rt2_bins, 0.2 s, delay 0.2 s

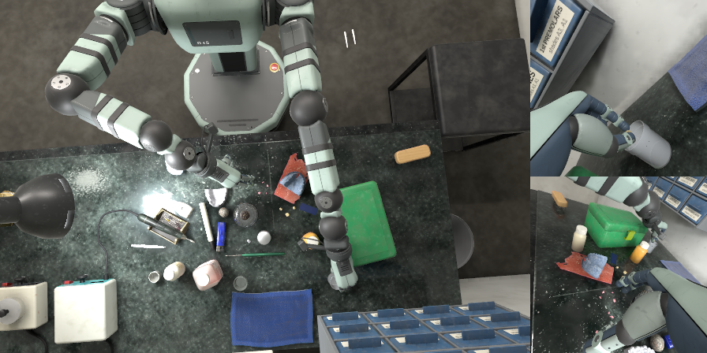R 491 52 98, -26 27 -93, 73 68 -1, 79, tips 13 -7 104, 20 85 105, 6 85 105, -8 34 55. L 816 316 61, 42 10 -90, -87 -25 -43, 0, tips 13 -31 104, 15 -46 104, 5 -37 52, -9 -36 47. Camera 608 123 1036, -10 0 -100, 4 100 -1

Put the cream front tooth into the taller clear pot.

0 128 128 128 128 128 128 5 128 128 128 128 128 128 128 128 128 128 128 128 128 128 129 128 128 128 246 128 130 128 127 125 128 128 129 133 128 129 131
